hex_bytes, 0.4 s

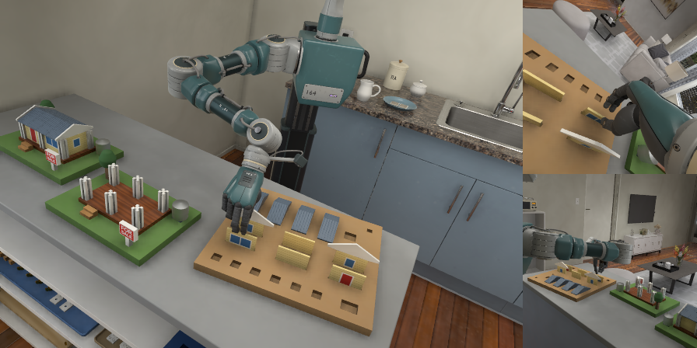R 46 587 702, -1 100 -3, -33 -3 -94, 18, tips 15 30 125, 24 63 126, 6 63 126, -10 41 66, -21 39 59. Base. Camera 1538, 8 53 85, 99 -15 0

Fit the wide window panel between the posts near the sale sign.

8017F39527F08067FFD447FE80C8048007E88018007EA803800800800800800800800800800
